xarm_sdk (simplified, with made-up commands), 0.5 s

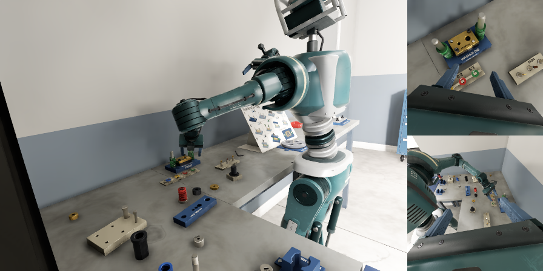R 358 -106 466, -5 90 -44, 99 11 11, 110. L 496 255 105, 49 -30 -82, -67 -73 -13, 72. Base. Camera -344 925 461, 72 -65 -24, -69 -72 -8
right.set_servo_cartesian([358.3, -105.5, 466.5, 165.4, -63.0, 109.3])
right.set_gripper_position(850)
left.set_servo_cartesian([496.4, 254.6, 105.3, -171.1, -34.0, -47.4])
left.set_gripper_position(558)
base.move(0.0, 0.0, 0.0)

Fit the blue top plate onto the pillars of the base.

right.set_servo_cartesian([358.4, -105.5, 466.5, 165.5, -62.9, 109.3])
left.set_servo_cartesian([398.4, 333.3, 100.6, -169.2, -20.1, -59.9])
base.move(-0.1, -0.1, 0.0)
